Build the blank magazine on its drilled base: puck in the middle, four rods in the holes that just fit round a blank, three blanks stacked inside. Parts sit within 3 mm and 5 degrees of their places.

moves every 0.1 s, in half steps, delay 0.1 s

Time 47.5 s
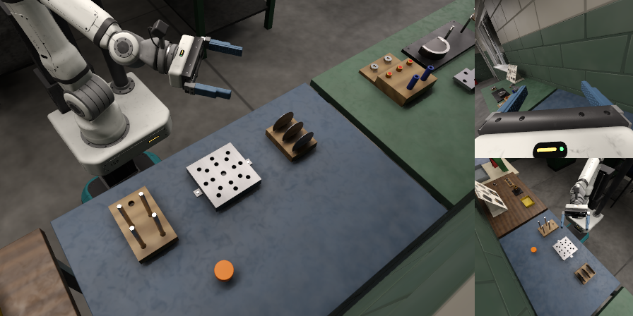C557 R503630388598507480479509403110e369602447

hold
B497500500
B489500500
B479500500
B470500500
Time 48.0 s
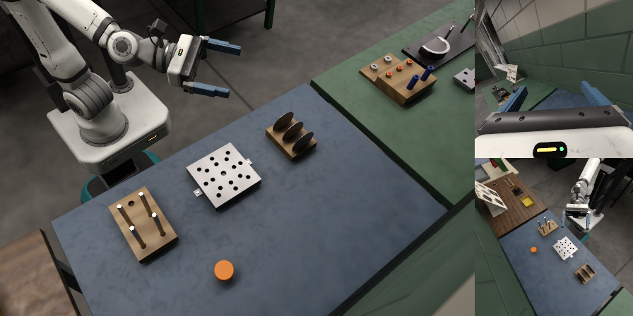C557 R500630391598507480479509403110e366602450

B462500500
B455500500
B451500499
B450500499
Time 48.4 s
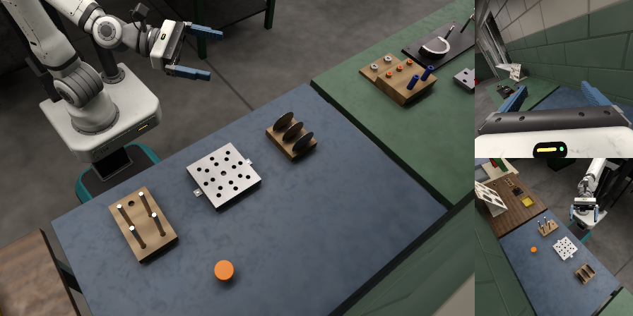C557 R490630403598507480479509403110e358602460

B452500499
B457500499
B464500499
B472500499
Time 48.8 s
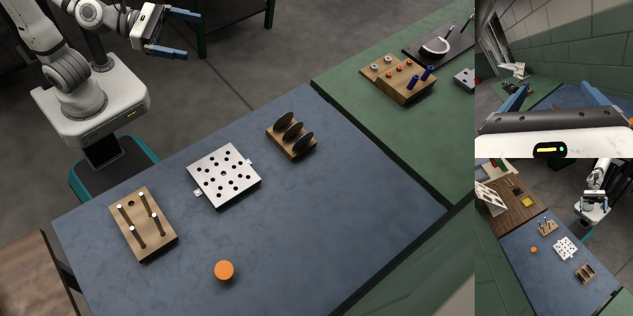C557 R478630417598507480479509403110e345602474

B482500499
hold
hold
hold
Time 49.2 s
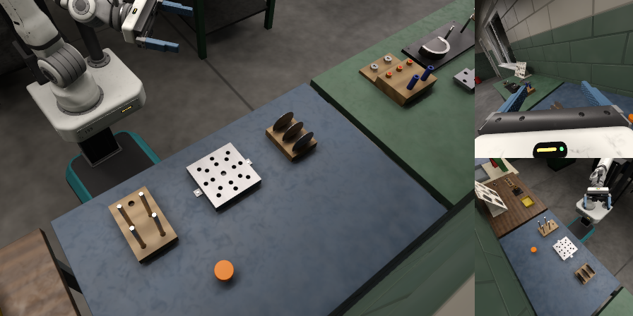C557 R474630422598507480479509403110e340602481

hold
hold
hold
R505516481503506506500 B500500500
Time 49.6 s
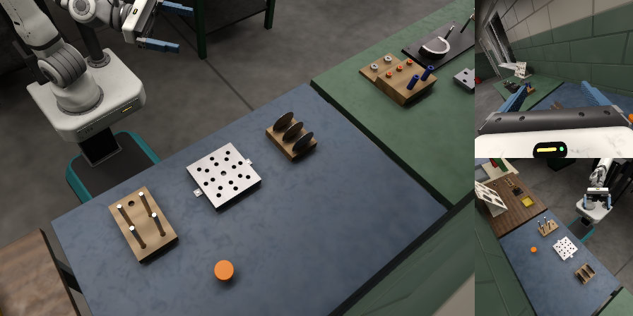C557 R474630422598507480479509403110e340602481

R508536460508512511495
R515556437511518517500
R518570420513522520491
R519576414514524522500
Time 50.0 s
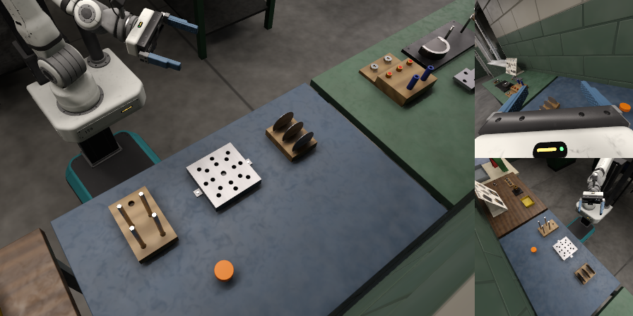C557 R476639412594517471469512406103e345601478

R517576414514524522495
R517576414514524522500
R515576415514524522495
R515576415514524522500
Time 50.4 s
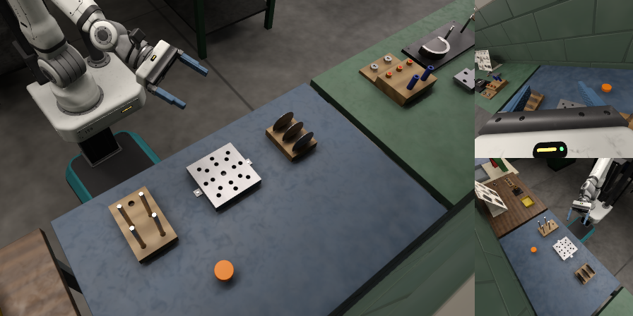C557 R480655394584535459451515414092e359598470

R516574417511524521495
R516574417511522521500
R516574417511522521494
R515572415511522519500
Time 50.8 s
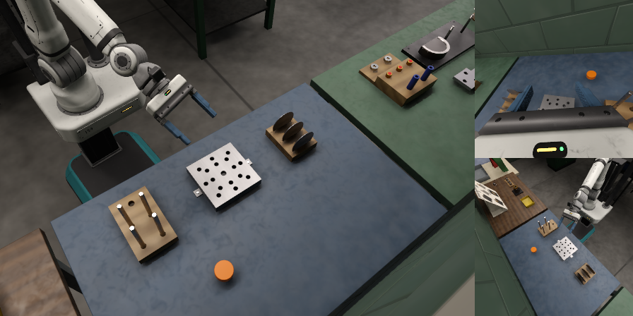C557 R483671377570551450436514424082e374599458

R516572417511522519494
R514572417511522519500
R514570417511522517500
R516570417508522515500
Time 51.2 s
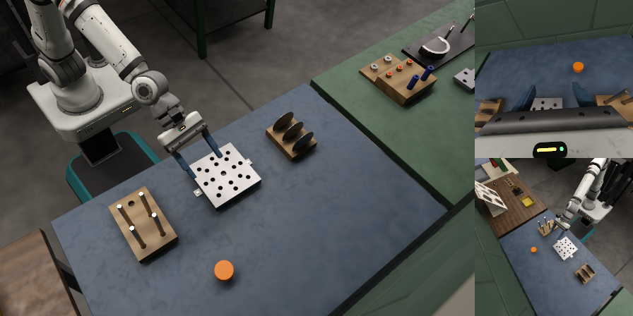C557 R486687359554564445423510437074e389604445

R516572417508522515500
R516572417508520513500
R516570419508520513500
R516570419506520511500
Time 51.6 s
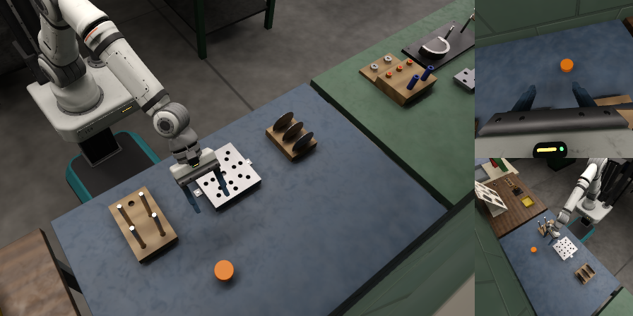C557 R489702342538573443414506450074e404614431

R516570421505520509500
R516568421505520507500
R517564425505518507500
R513552439503514506500
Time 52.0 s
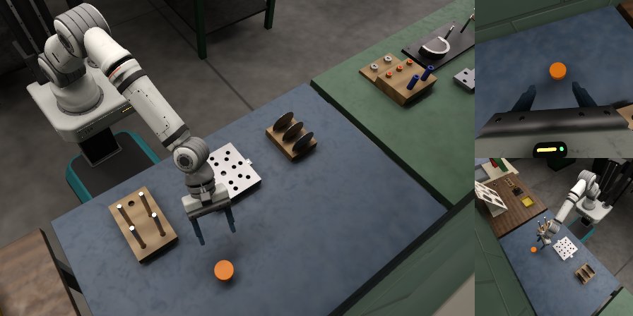C557 R493717325525578442407502463074e416628418

R509538456501510504500
R505516477
hold
hold
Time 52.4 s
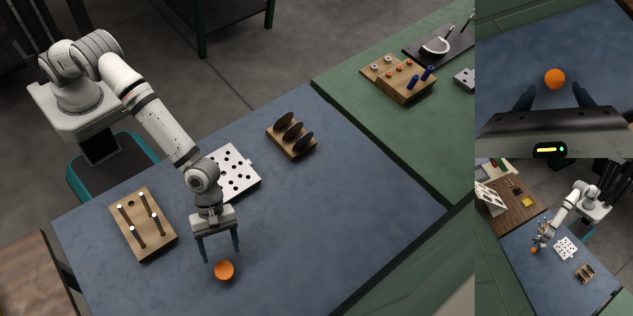C557 R495724317519579442405500468074e422640411

R498498502500502498500
hold
R500500500500500500500
R500498500
hold
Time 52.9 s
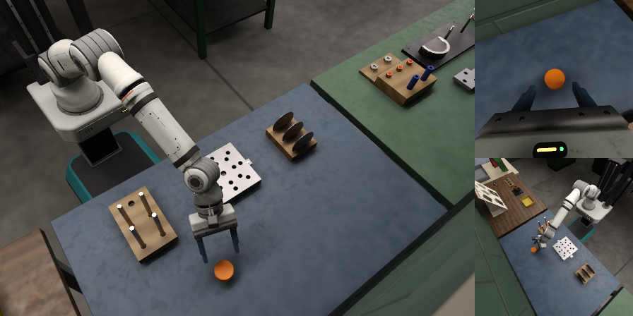C557 R495724317519579442405500469074e422639411

hold
hold
R499506494495492505500
R500514488487486508500
R505528479485484510500
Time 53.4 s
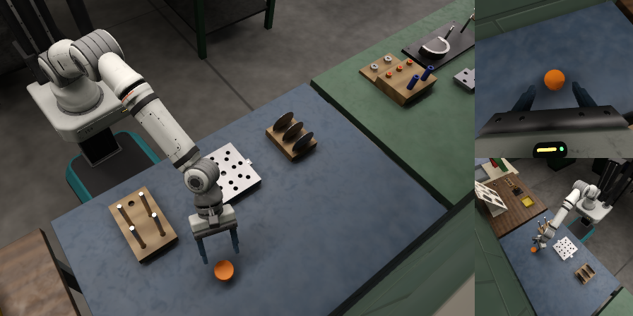C557 R494725316520577439407496464074e422640410

R508536471487486508492
R509540466493492505500
R508532471
R506518485
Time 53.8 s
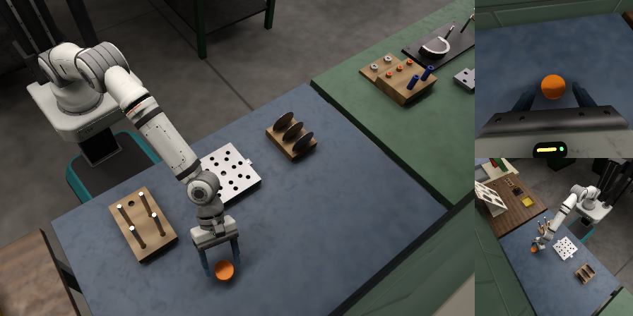C557 R496733310520574436409490459074e425647406

R501506496
hold
R500498500500500500460
R500500500500500500460
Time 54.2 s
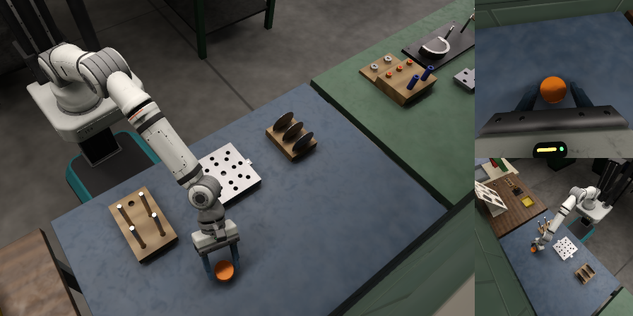C557 R496734309521574436409490459062e425648405

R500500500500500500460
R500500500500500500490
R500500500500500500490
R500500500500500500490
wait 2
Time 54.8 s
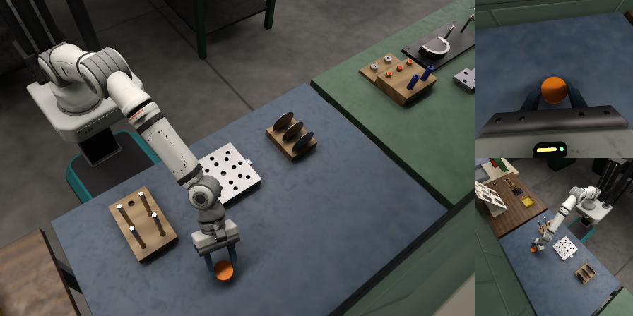C557 R496734309520574436409490459052e425648405

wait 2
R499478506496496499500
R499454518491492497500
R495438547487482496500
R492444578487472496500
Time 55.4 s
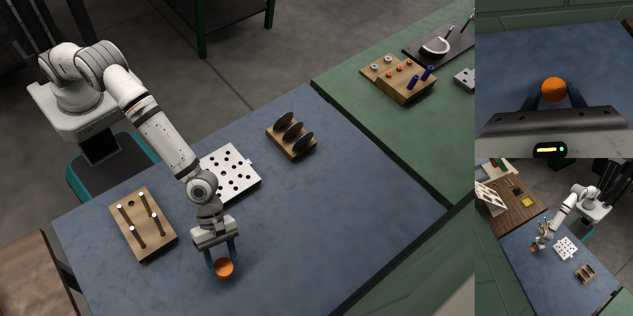C557 R496728312524571434411489456053e424645407

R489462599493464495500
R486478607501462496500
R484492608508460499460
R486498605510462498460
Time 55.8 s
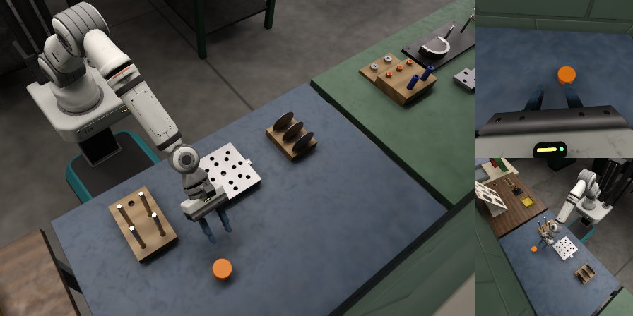C557 R494720332543568440425489435042e415628418

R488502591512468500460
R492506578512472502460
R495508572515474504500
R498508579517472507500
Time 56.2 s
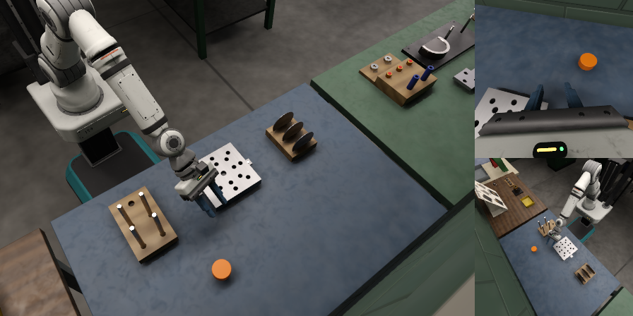C557 R492720352555572459444496417037e408618425

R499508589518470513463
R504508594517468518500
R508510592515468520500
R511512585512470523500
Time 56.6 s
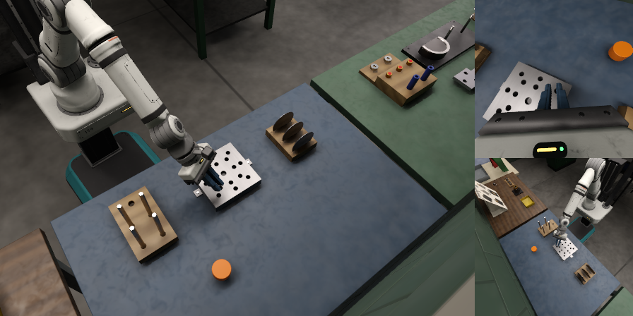C557 R493722369554581477461501408006e406616429

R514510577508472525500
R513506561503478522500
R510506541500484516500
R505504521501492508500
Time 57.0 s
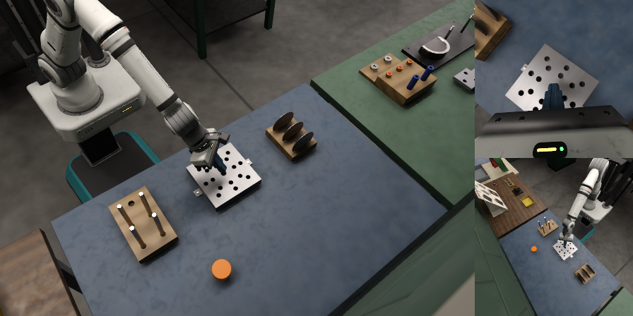C557 R495724384543590490478500403000e409616433

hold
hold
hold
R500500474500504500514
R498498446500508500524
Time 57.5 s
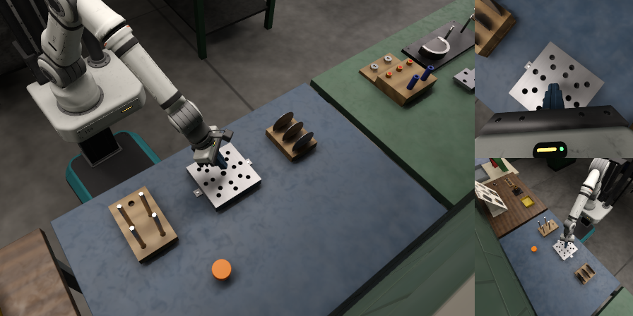C557 R496724385542591492480500402000e410616434

R495500416500512500500
R492500398498516498535
R491500388498518498500
R491498386500520498540
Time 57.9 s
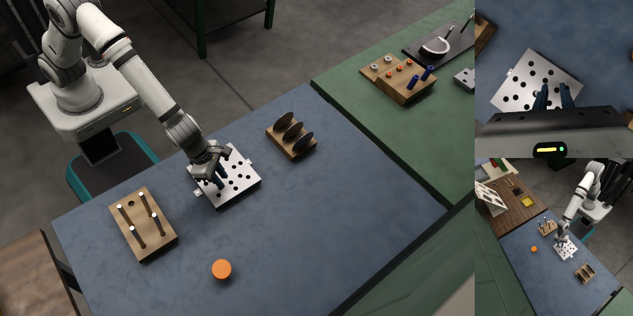C557 R495724367541590487470500405032e412622424

R493498386500520498533
R493500386498518498529
R493500386498518498500
R491498386498520498500
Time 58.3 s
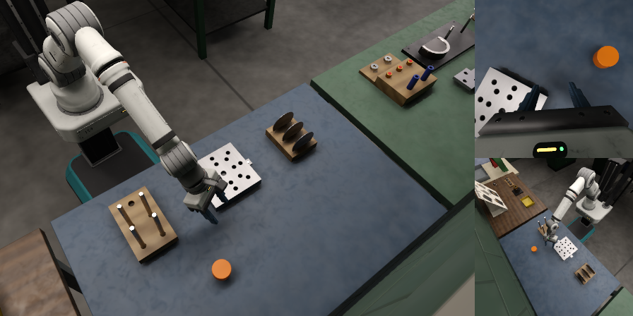C557 R493724346540590482459500409064e413628415

R491498388498520498500
R492500394498518498500
R495500414500514498500
R495498438500510498500
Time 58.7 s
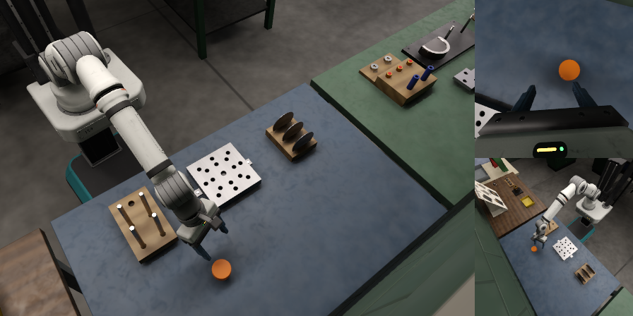C557 R491724322538589476447500415075e414639404

R497498468
R498498490498502500500
R500500500
hold
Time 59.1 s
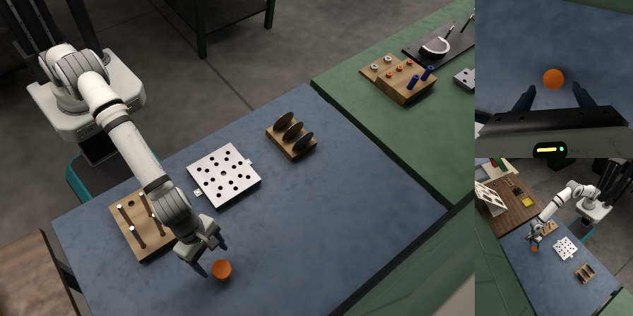C557 R490724314537589475443500418075e415644400

R502504500500500500503
R509522493
R518542487500500500490
R522550485
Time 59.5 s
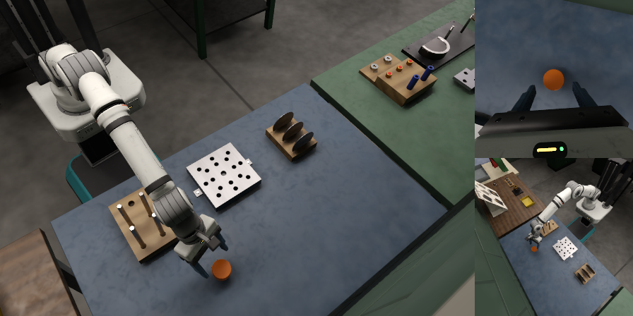C557 R492727313537589474443500418078e417648398

R521546489
R511526494
hold
R500498500
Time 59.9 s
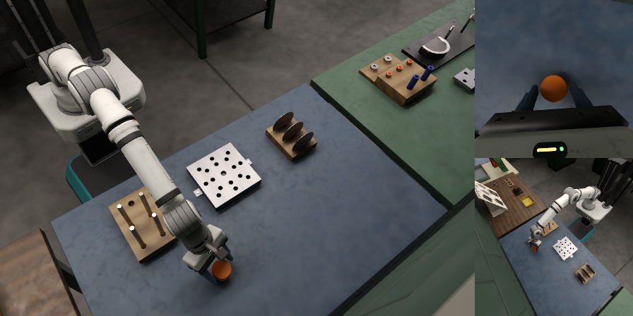C557 R495735311537589474443500418065e419654396

R500498500500500500460
R500500500500500500460
R500500500500500500460
R500500500500500500490
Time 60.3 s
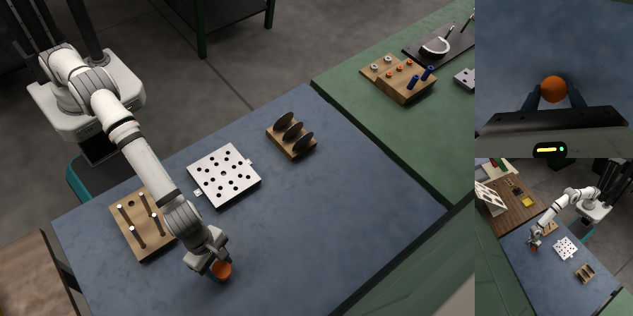C557 R495735311537589474443500418051e419654396

R500500500500500500490
R500500500500500500490
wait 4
R499478508500498500500
R499456520500496500500
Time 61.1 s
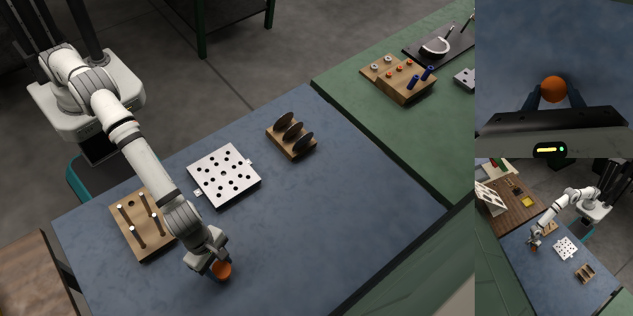C557 R495735311537589474443500418050e419653396

R499444549500490498500
R500452579500486500500
R501464599500484500500
R500476607500484500500
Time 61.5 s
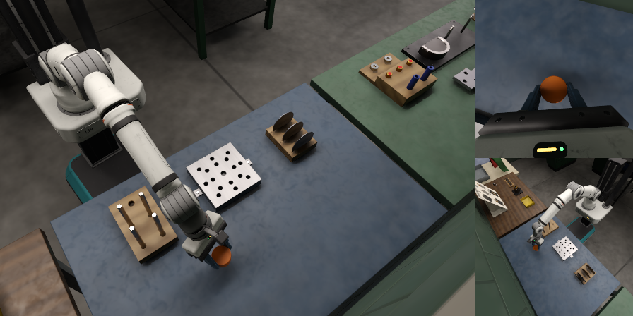C557 R495726320539589477448500414050e417643402

R501488611500484500500
R501494609500484502500
R501496611502484502500
R501498609502482500500
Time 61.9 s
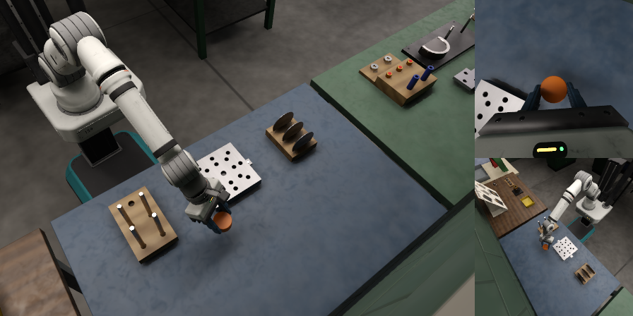C557 R496723343541589480458499409050e414629415

R501500609502482500500
R501504609500484500500
R498506608500484500500
R497508602502484500500
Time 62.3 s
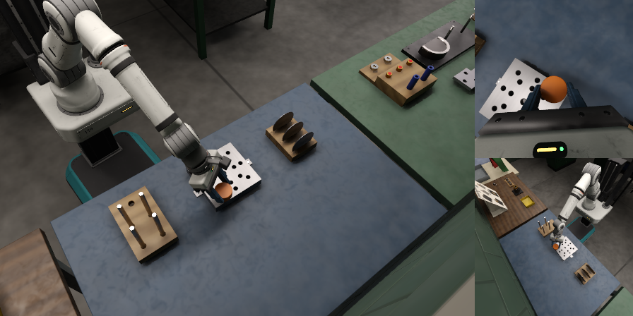C557 R496723366543589486470500405050e411620425

R498508581502488500500
R501508559500492500500
R501504532
R500502510500498500500
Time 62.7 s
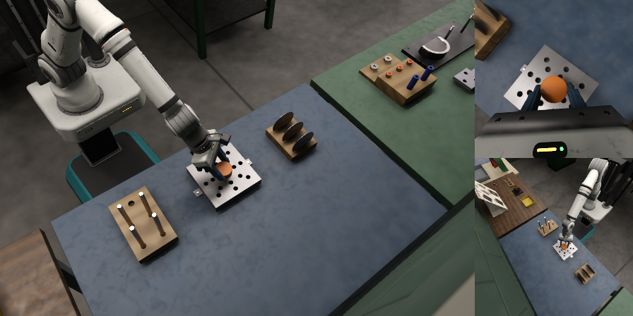C557 R496725383545589490478500402050e410616433

hold
hold
R498504500
R498512498
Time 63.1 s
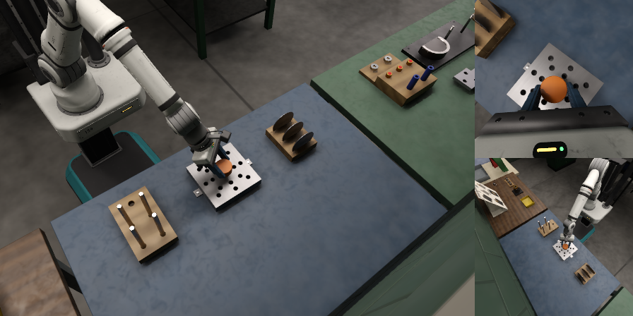C557 R496725385545589490479500402050e410616433

R500516498
R500518500
R498518500
R498518500
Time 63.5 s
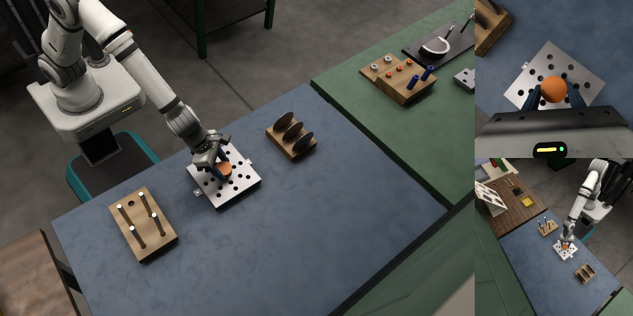C557 R496728385545589490479500402050e411617432

hold
R500502500
hold
hold
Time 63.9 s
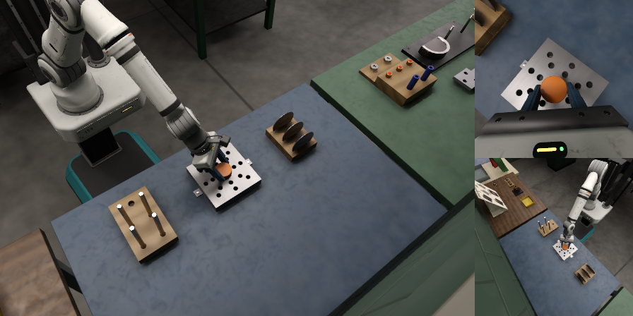C557 R496730385545589490479500402050e412618432

R500502500500500500514
hold
hold
hold
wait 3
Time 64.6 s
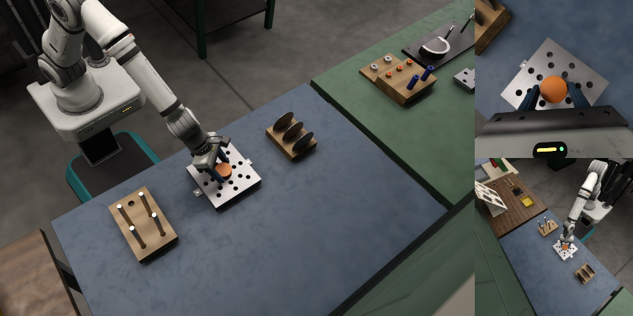C557 R496730384545589490479500402064e412618432

hold
R496486499500500500504
R490466500
R473444494500504498494
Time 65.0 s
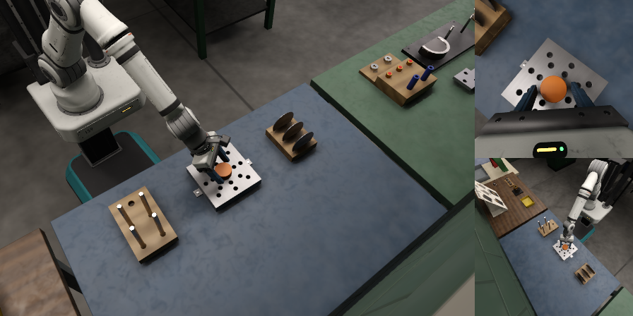C557 R495729384545589491479500402068e411618432

R451430483497510496500
R433428472497516494489
R424432467497518494500
R418438466497518494494
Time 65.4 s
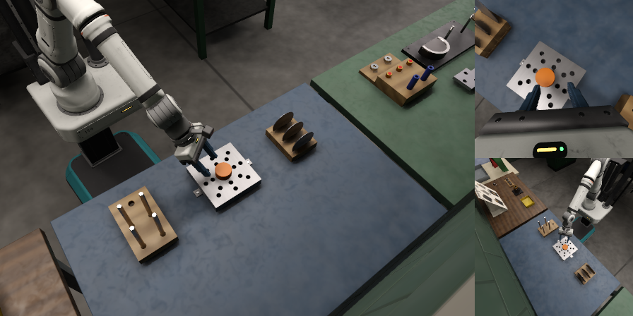C557 R484715380547587485471499404055e400610437

R414444467497518494500
R410450465497518492494
R407456464497518492500
R407462460497518494493
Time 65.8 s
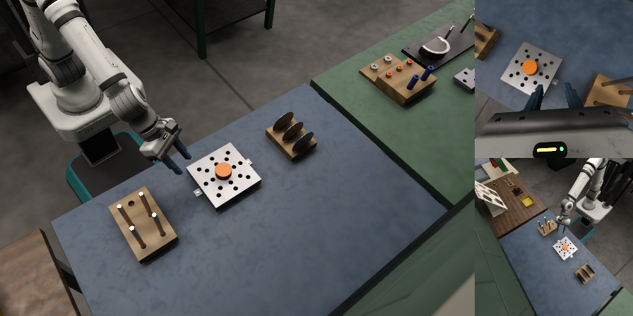C557 R466703373549584477459499409043e386604443

R408466453497518494500
R414474442497518494500
R421482431497516494500
R437490433497514494500
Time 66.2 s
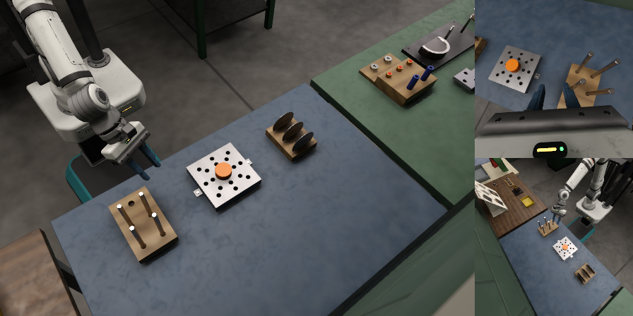C557 R445696361550581469447500415036e375601447

R455496444497512496500
R474498463498508498503
R489500483
R497500496500502500500
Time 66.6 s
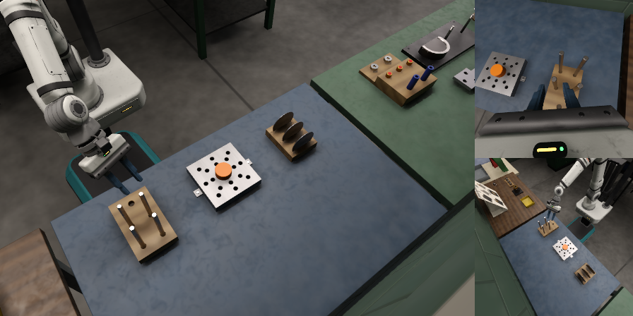C557 R439696353549580465442500419039e374601445

R500500500500502500495
hold
hold
hold
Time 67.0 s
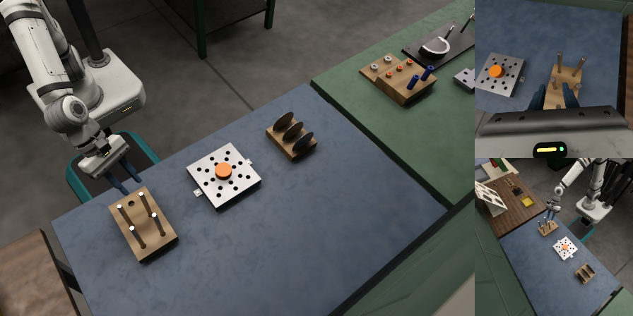C557 R439696353549580464441500419034e374601445

hold
R513520492
R526542484500500500490
R533552479
R528544482
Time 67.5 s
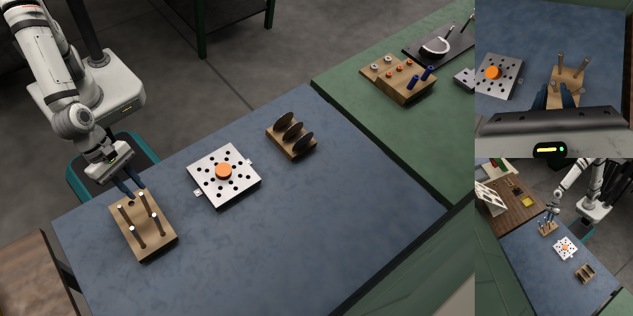C557 R443703350549580465441500419024e378603439

R515524492
R506508497
hold
R500500500500500500476
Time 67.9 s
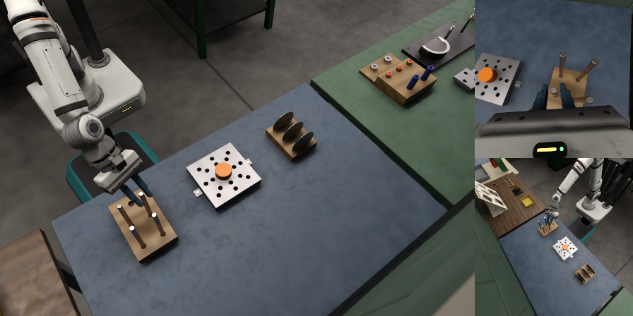C557 R445706348549580465441500419024e380605436

hold
hold
hold
hold
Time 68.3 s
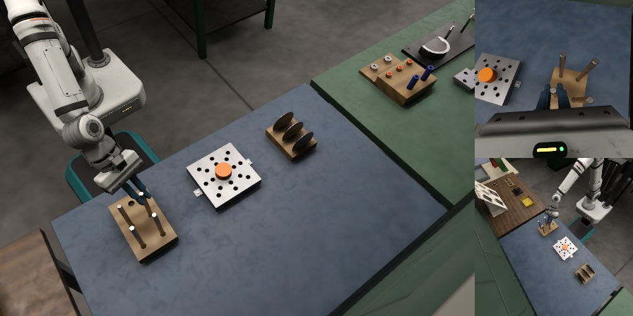C557 R445706348549580465441500419013e380605436

hold
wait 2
R500472500
R504442501500498500500
R530426514500492500500
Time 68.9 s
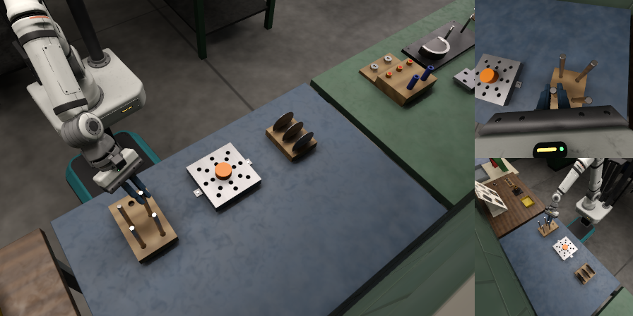C557 R445701348549580465442500419012e379604438

R564432525500486500500
R592454532500482500500
R603476537500480500500
R609494538500480498500
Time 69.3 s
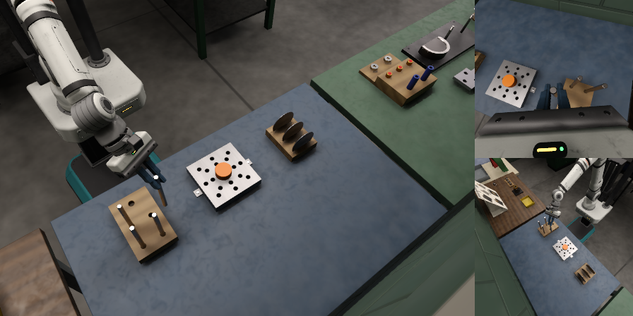C557 R459691354552580470450500413012e380603440

R611502540500480498500
R610508542500480498500
R606510544500480500500
R603514549500480500500
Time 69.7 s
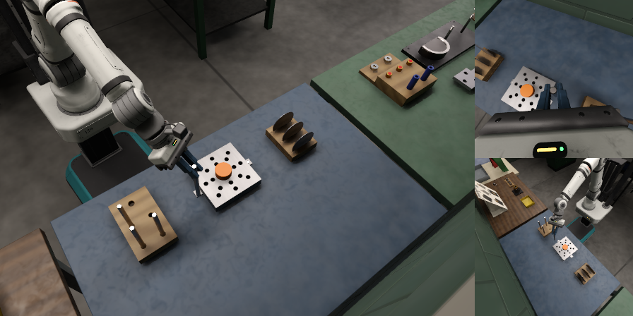C557 R482692362556580478463500407012e390606437

R600516556500482498500
R593518565500482498500
R583518568500482498500
R562516561500484500500
